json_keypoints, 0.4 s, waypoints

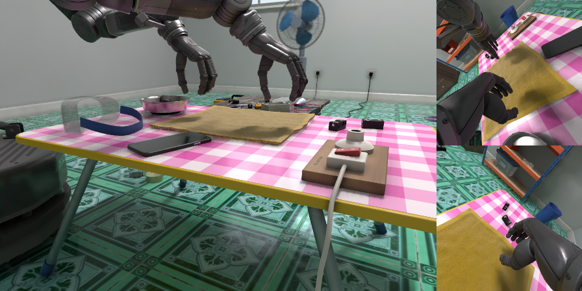R 801 -278 408, 7 6 -100, 86 -51 3, 41, tips 15 19 124, 21 75 125, 3 75 125, -13 75 122, -28 78 109. L 630 -115 410, 0 0 -100, -71 71 0, 36, tips 15 -21 124, 21 -72 125, 4 -72 125, -12 -73 122, -28 -75 109. Camera 479 -911 492, 25 92 -28, 96 -27 -1
{"right": {"points": [792.9, -285.1, 527.7, 775.2, -262.0, 407.4, 827.7, -293.1, 409.2], "thumb": [14.8, 18.6, 124.2], "index": [20.9, 74.5, 125.4], "middle": [3.5, 74.9, 125.2], "ring": [-12.6, 75.2, 121.8], "little": [-28.0, 77.7, 109.2]}, "left": {"points": [629.9, -115.4, 530.0, 610.5, -95.4, 410.0, 650.0, -134.8, 410.1], "thumb": [14.6, -21.1, 124.1], "index": [21.0, -72.0, 125.2], "middle": [4.2, -71.8, 125.2], "ring": [-12.4, -72.7, 121.6], "little": [-27.6, -74.7, 109.5]}}

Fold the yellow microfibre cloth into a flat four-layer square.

{"right": {"points": [792.5, -283.2, 466.3, 775.6, -260.7, 345.7, 828.0, -292.9, 348.0], "thumb": [15.0, 17.9, 124.2], "ring": [-12.5, 75.0, 121.7], "little": [-27.9, 77.8, 109.2]}, "left": {"points": [630.4, -114.2, 466.5, 611.2, -94.3, 346.5, 650.4, -133.6, 346.5], "thumb": [14.4, -21.3, 124.2], "index": [20.9, -72.3, 124.5], "middle": [4.1, -71.1, 124.9], "ring": [-12.5, -72.6, 121.7], "little": [-27.5, -74.6, 109.5]}}
